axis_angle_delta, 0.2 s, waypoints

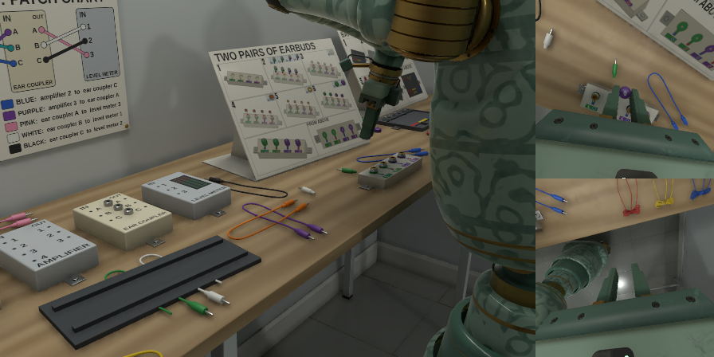R 308 -415 193, 1 1 -100, 26 -97 -1, 25. L 413 -14 93, 19 10 -98, 43 -90 -1, 19. Base. Camera -366 832 405, 76 -55 -35, -59 -81 0

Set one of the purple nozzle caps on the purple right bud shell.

right position: 0.0 0.0 0.0; rotation: 0.95 -0.30 0.09 0.1
left position: -2.4 -8.3 -1.6; rotation: -0.51 0.73 -0.46 1.1; gripper: 1.0
base: 0.0 0.0 0.0
